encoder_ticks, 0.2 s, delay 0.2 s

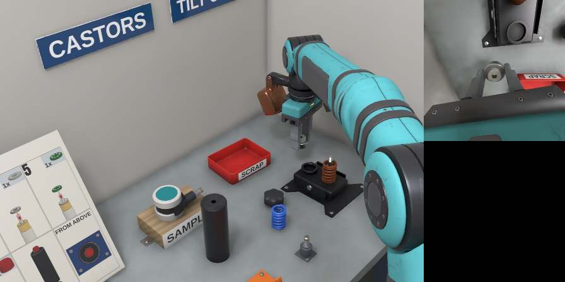R joints 46 26 75 0 79 -46, 653 -613 66, -1 0 -100, 0 100 0, 39. Camera 183 246 722, 55 -62 -56, -77 -63 -7
2571,2344,2899,2048,2950,1526,39

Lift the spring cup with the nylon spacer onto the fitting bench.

2571,2355,2945,2049,2890,1526,34
